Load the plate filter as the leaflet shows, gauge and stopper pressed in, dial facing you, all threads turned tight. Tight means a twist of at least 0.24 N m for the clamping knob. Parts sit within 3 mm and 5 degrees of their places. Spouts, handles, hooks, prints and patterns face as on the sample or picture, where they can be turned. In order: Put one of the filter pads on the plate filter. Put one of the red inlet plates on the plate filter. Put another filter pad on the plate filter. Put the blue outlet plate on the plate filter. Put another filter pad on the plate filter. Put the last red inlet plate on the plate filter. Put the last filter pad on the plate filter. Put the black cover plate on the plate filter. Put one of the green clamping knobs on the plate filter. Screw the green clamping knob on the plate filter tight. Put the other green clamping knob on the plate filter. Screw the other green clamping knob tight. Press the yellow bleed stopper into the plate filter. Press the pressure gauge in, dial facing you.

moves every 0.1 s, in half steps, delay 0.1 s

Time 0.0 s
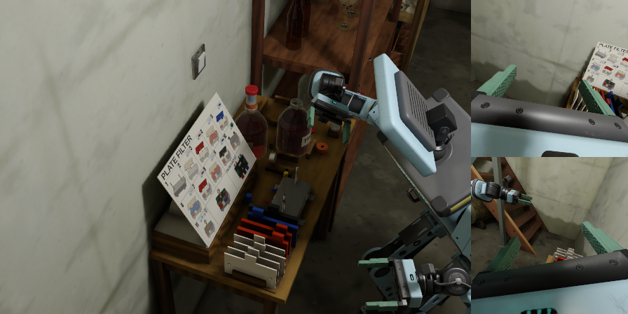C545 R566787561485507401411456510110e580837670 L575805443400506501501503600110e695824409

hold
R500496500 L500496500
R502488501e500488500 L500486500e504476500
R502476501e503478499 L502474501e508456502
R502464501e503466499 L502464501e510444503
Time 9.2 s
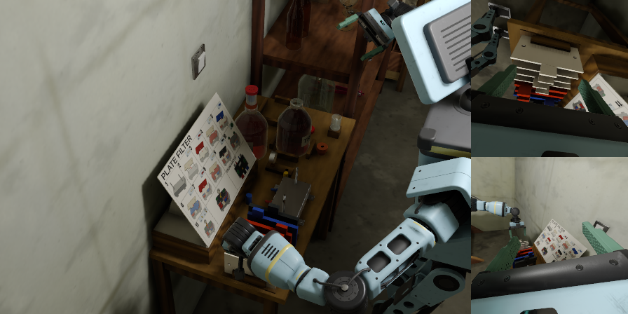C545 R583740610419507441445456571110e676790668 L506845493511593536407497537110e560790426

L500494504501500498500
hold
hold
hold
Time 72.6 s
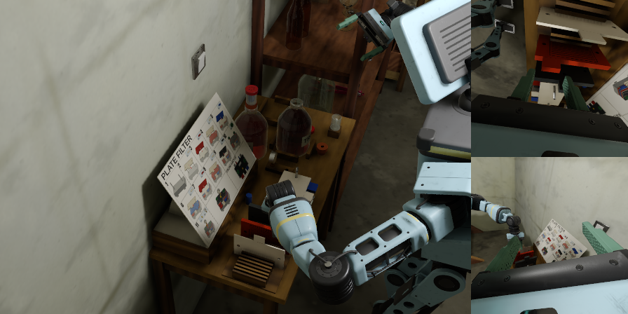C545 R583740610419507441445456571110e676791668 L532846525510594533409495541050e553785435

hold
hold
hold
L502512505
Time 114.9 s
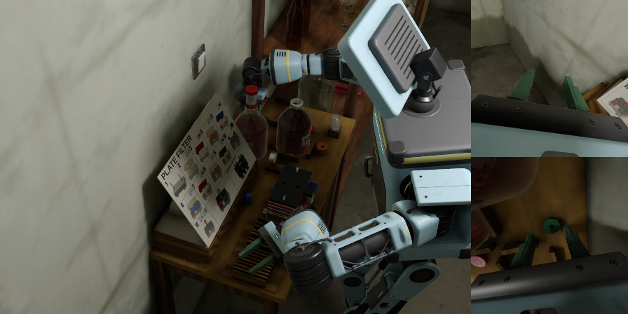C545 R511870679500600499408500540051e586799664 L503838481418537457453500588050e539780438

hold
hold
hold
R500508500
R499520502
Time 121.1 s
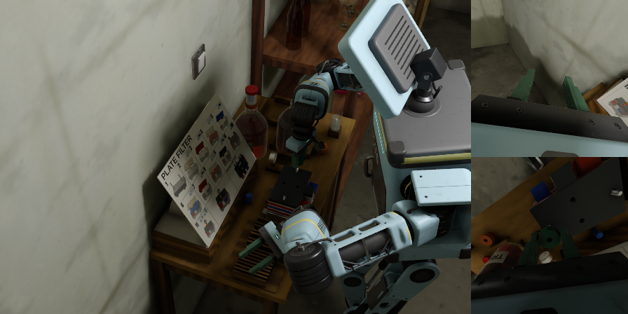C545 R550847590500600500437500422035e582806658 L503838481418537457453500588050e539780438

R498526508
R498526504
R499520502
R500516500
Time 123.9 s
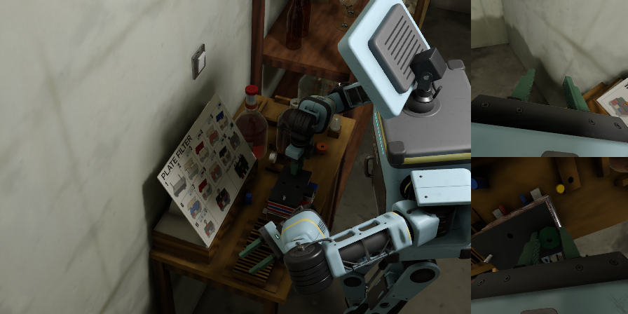C545 R550856591500600500563500578035e594825649 L503838481418537457453500588050e539780438

R498500499500602500500e497498501
R498500499500594500500e490486511
R498500499500582500500e484476517
R498500499500554500500e487478516
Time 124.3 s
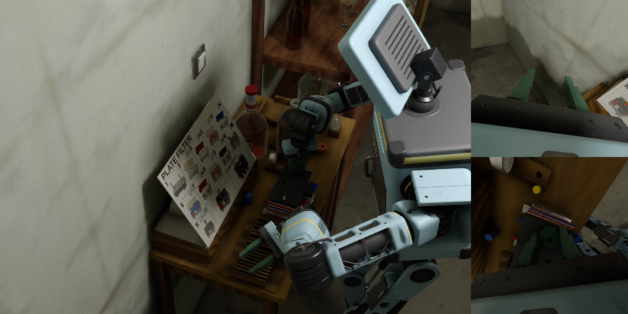C545 R550856591500600500599500515035e594824650 L503838481418537457453500588050e539780438

R498500499500524500500
hold
hold
R498500499500494500510
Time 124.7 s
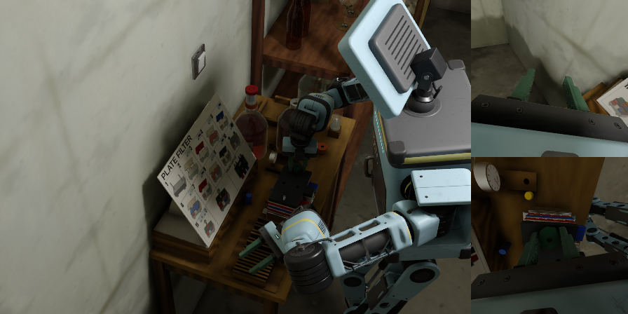C545 R550856591500600500600500491035e593821652 L503838481418537457453500588050e539780438

R498500499500482500500
R498500499500446500500e484472518
R500500500499410497500e474452527
R501498503498394499500
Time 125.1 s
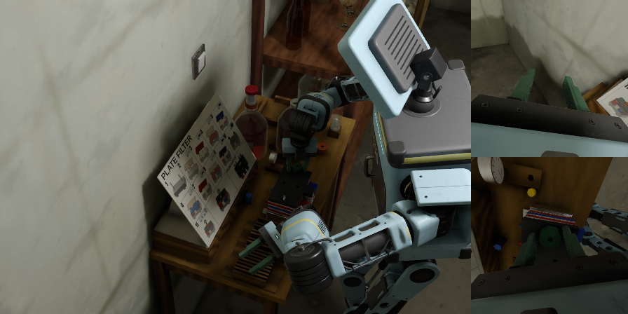C545 R549856591499600500599501511045e591819654 L503838481418537457453500588050e539780438

R501498503500392500500
R502500501500392500500
R498500499500390500500
R500500500500390500500
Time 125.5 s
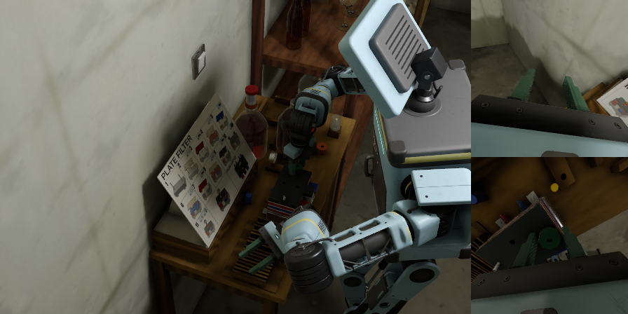C545 R549856591500600500561500579045e587811658 L503838481418537457453500588050e539780438

R500500500498390499500
R500498500498390499500
R500500500498390499500
R502500501500390500500
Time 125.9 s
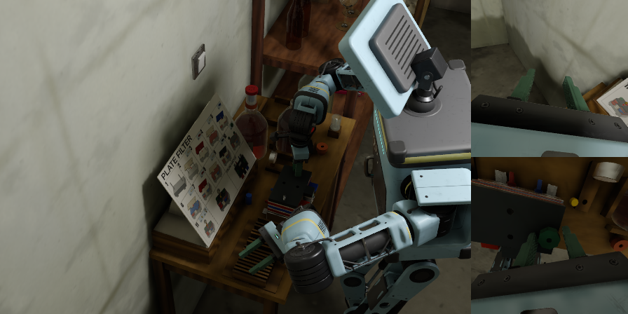C545 R549856591500600500483500599045e585807659 L503838481418537457453500588050e539780438

R500500500499390502500
R500498500498392499500
R500498500498390499500
R500500500500390500500
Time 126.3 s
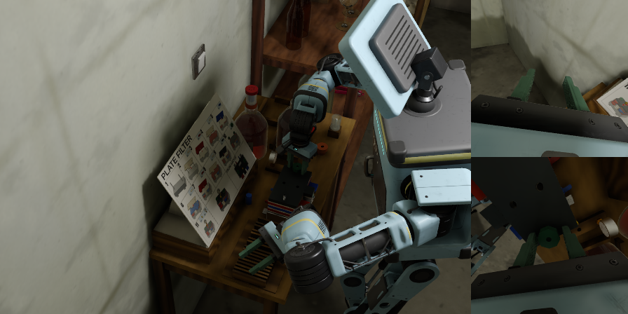C545 R549856591500600500416500554045e583803661 L503838481418537457453500588050e539780438

R500500500500390500500e488478505
R500500500498392499500
R499500502500392500500
R500500500500394500500
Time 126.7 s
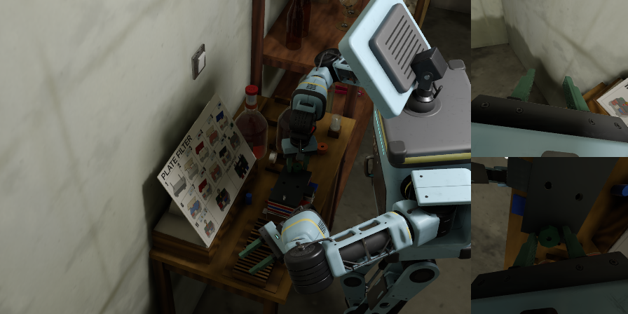C545 R549856591500600500403500474045e581798661 L503838481418537457453500588050e539780438

R500498500498394499500
R500498500498394499500
R500500500500392500500
R500500500500390500500
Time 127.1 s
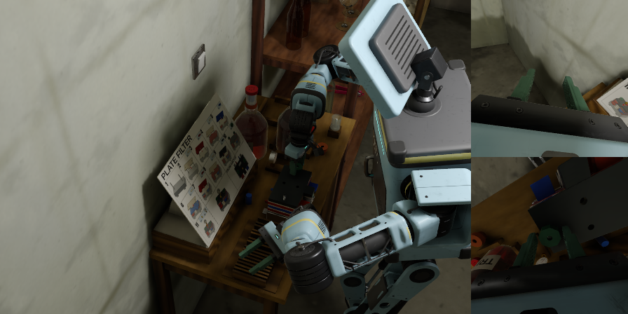C545 R549856591500600500451500413045e579795662 L503838481418537457453500588050e539780438

R500500500498394499500
R500500500498426499500
R500500500500468500484
R500500500500514500500
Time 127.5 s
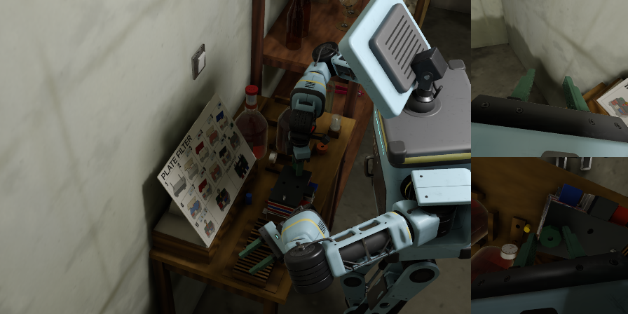C545 R549855591500600500521500402045e578793662 L503838481418537457453500588050e539780438

R499500502502552501500
R498500504502582501500
R499500502502600501500
R499500502502610501494
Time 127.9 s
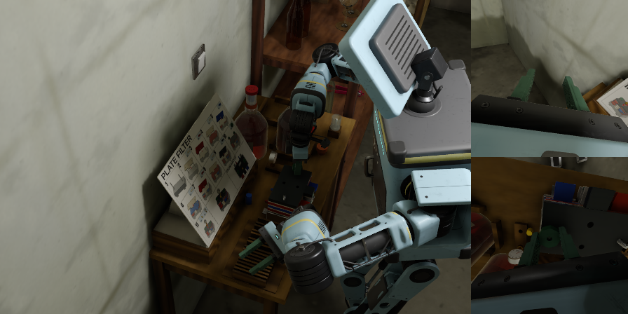C545 R549856591500600500490500400033e579794662 L503838481418537457453500588050e539780438

R499500502500610500500
R499500502501608498500
R499500502501608498500
R499500502500610500500
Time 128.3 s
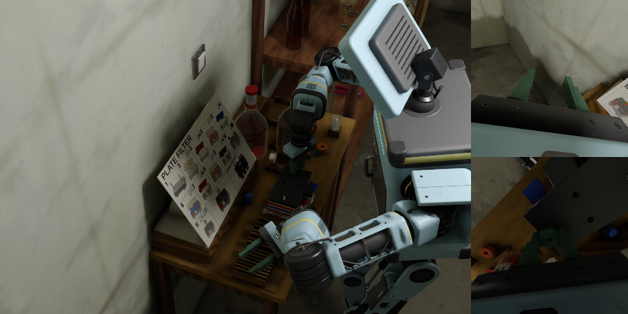C545 R549856591500600500421500439033e581798662 L503838481418537457453500588050e539780438

R499500502502610501500
R499500502503608499500
R497500501500608500500
R497500501500608500500e505512498
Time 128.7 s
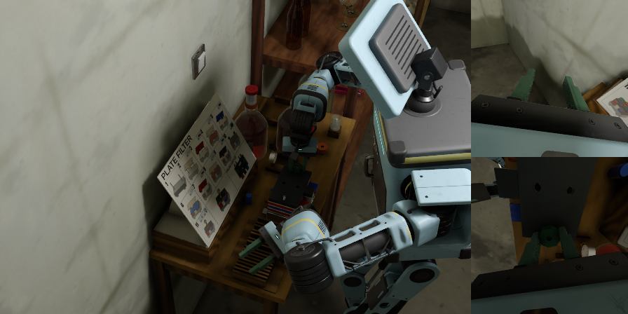C545 R550856591500600500401500517033e583802661 L503838481418537457453500588050e539780438

R497500501500608500500
R497500501502608501500
R497500501502608501500
R497500501500608500500
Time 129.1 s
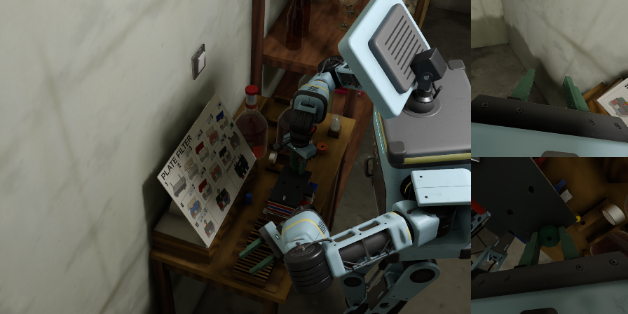C545 R550856591500600500445500583033e584806660 L503838481418537457453500588050e539780438

R497500501502608501500
R497500501502608501500
R497500501502608501500
R496500503502608501500
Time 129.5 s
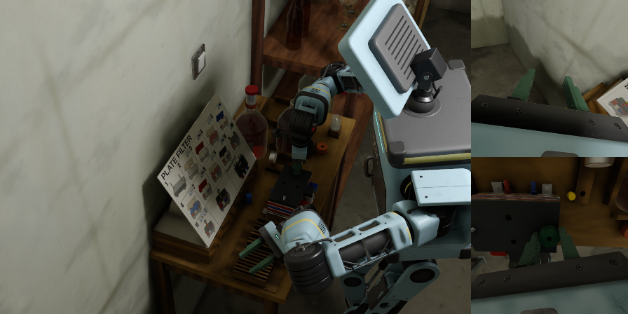C545 R550856591500600499523500597033e587811658 L503838481418537457453500588050e539780438

R496500503503610499500
R496500503503608499500e508522489
R496500503503606499500
R496500503501594498500
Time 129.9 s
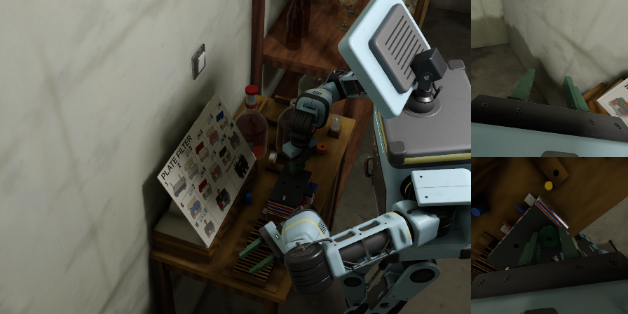C545 R550856591500600499586500550033e590816656 L503838481418537457453500588050e539780438

R496500503501574498500
R498500504501544498500
R499500502501516498500
hold
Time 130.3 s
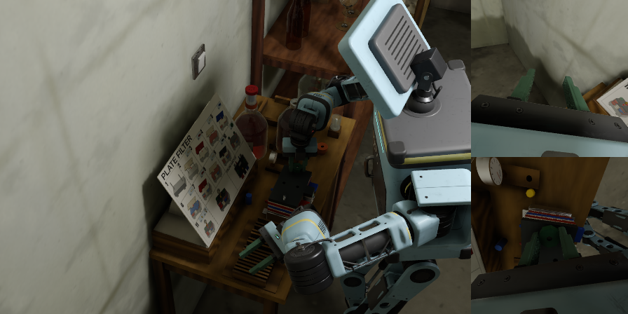C545 R550856591500600500600500498033e592820653 L503838481418537457453500588050e539780438

hold
R498500504500488500512
R498500504500470500500
R499500502501436498500e482468518
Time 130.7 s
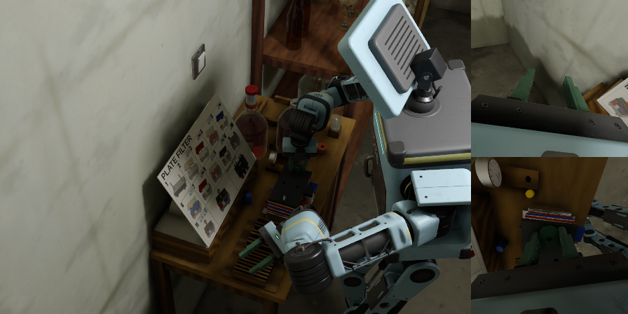C545 R550856591500600500600500499033e592820653 L503838481418537457453500588050e539780438

R498500504500404500500e474452525
R498500504500390500500
R500500500501388498500
R499500497500390500500
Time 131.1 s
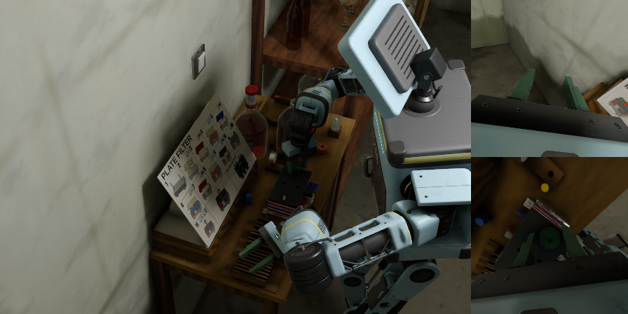C545 R549856591500600500582500557045e588813657 L503838481418537457453500588050e539780438

R500500500498390499500
R502500501498390499500
R502500501500390500500
R500500500500390500500
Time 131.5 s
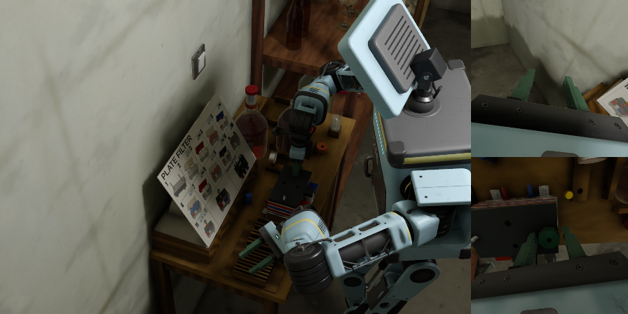C545 R549856591500600500513500599045e585808659 L503838481418537457453500588050e539780438

R500500500498390499500
R500500500498390499500e489474508
R500500500499390502500
R500500500499390502500
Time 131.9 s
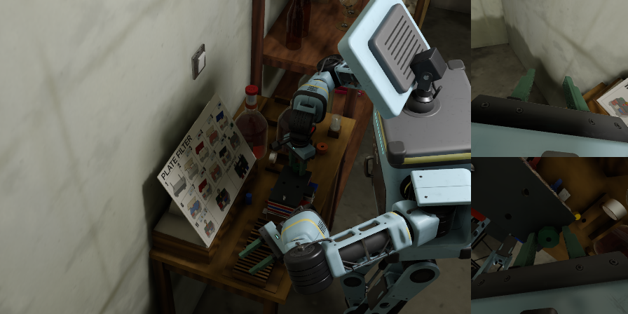C545 R549856591500600500435500576045e583803660 L503838481418537457453500588050e539780438

R500500500500390500500
R500498500498390499500
R500500500498392499500
R500500500500390500500
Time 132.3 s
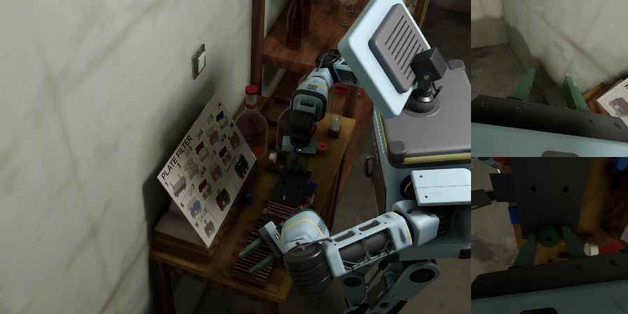C545 R549856591500600500400500504045e581799661 L503838481418537457453500588050e539780438

R500500500500390500500
R500500500500390500500
R499500502500390500500
R500500500500390500500
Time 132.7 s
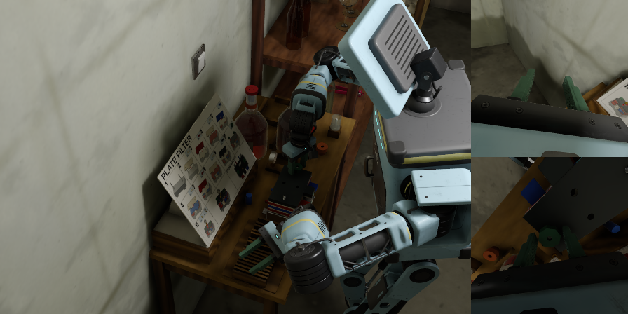C545 R549856591500600500430500429045e580796662 L503838481418537457453500588050e539780438

R500500500498390499500e490480502
R500500500498390499500
R500500500500390500500
R500498500500390500500
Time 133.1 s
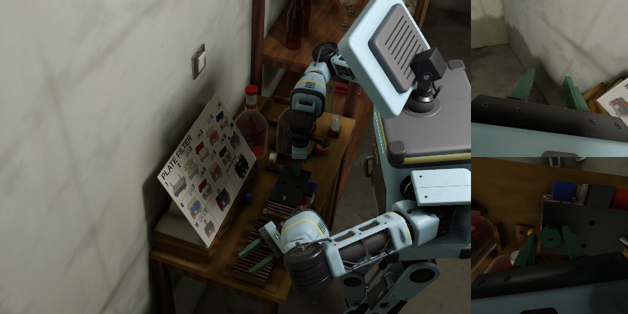C545 R549856591500600500505500400045e578792663 L503838481418537457453500588050e539780438

R500500500500396500500
R500500500500432500500
R500500500500472500484
R500500500500516500500
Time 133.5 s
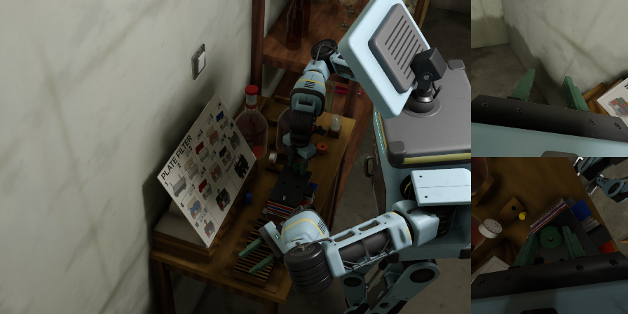C545 R549856591500600500569500427045e577790662 L503838481418537457453500588050e539780438

R500500500500552500500
R496500503500580500500
R496500503502596501500
R496500503502604501492e503508499
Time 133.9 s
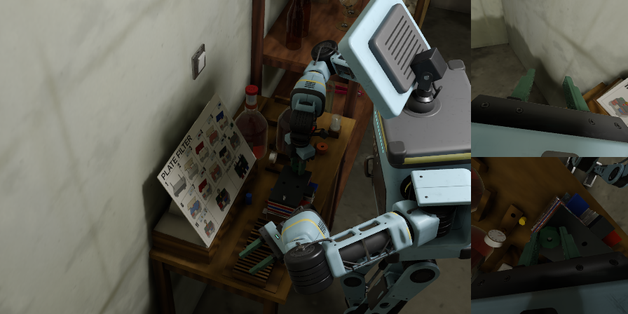C545 R550856591500600499543499410035e578792662 L503838481418537457453500588050e539780438

R496500503502606501500
R496500503502606501500
R496500503503604499500
R496500503503604499500
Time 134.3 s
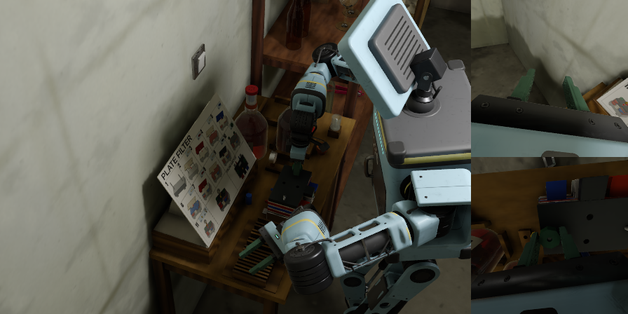C545 R550856591500600499467499405035e579794662 L503838481418537457453500588050e539780438

R498500504503606499500
R498500504503606499500
R498500504503604499500
R498500504503604499500e504510497
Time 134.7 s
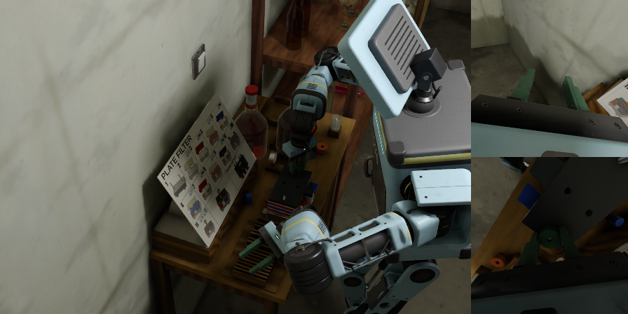C545 R550856591500600499410499456035e581798662 L503838481418537457453500588050e539780438

R498500504503606499500
R498500504501604498500
R498500504501604498500
R498500504501604498500
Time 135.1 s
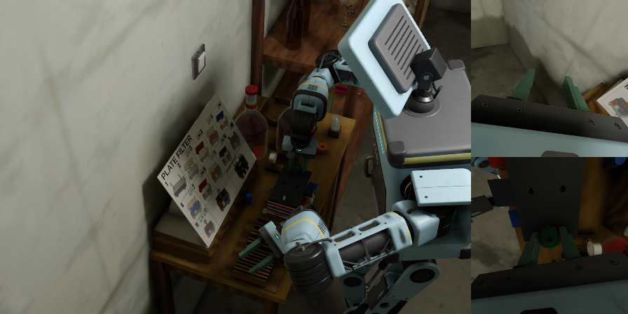C545 R550856591499600499405499530035e582801661 L503838481418537457453500588050e539780438

R498500504501606498500
R498500504501604498500
R499500502499604497500e506512497
R499500502499604497500
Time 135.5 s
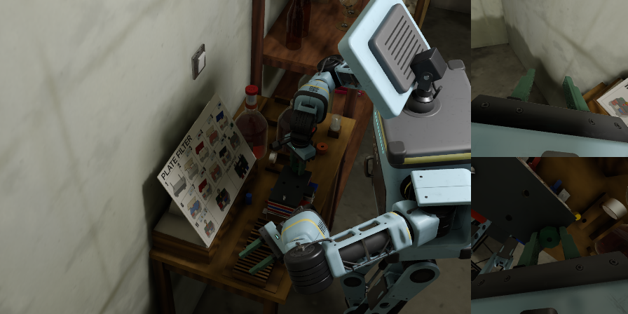C545 R549856591499600500453500588035e584805660 L503838481418537457453500588050e539780438

R499500502499606497500
R499500502500604500500
R499500502500602500500
R499500502500602500500
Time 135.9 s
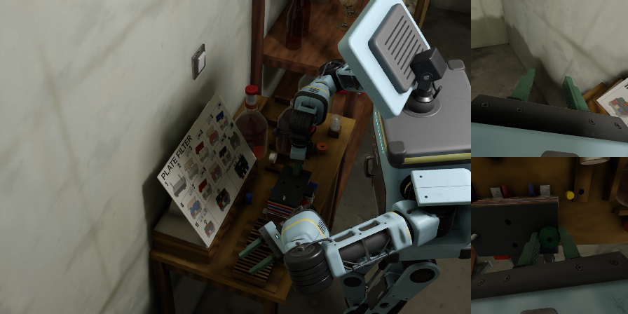C545 R549856591500600500530500596035e586808659 L503838481418537457453500588050e539780438

R499500502500604500500
R500500500500602500500
R500500500500598500500e508518489
R498500499500588500500
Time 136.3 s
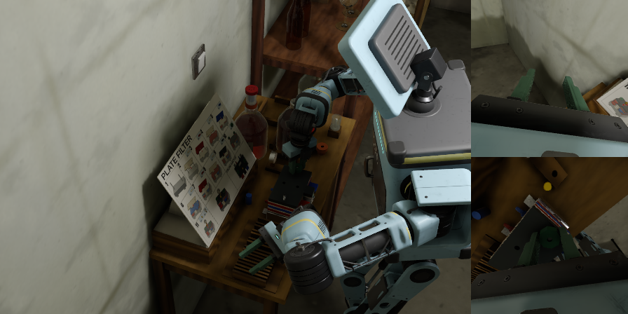C545 R550856591500600500588500548035e589814657 L503838481418537457453500588050e539780438

R498500499501570498500
R498500499501540498500
hold
hold
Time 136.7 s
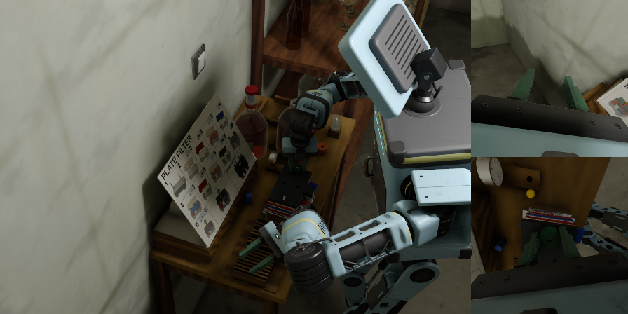C545 R550856591500600500600500499035e590817655 L503838481418537457453500588050e539780438

R498500499500494500510
R498500499500482500500
R500500500501444498500
R500500500501408498500
